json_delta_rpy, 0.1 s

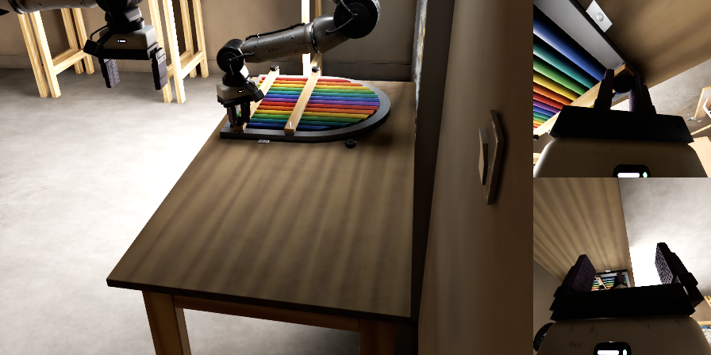R 443 74 298, 0 0 -100, 0 -100 0, 94. L 82 161 57, 0 0 -100, 64 -77 0, 26. Base. Camera 1387 594 669, -83 -23 -50, -24 97 -6

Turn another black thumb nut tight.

{"left": {"rotation": {"roll": 0.0, "pitch": 0.0, "yaw": -11.6}, "grip": 0.18}}
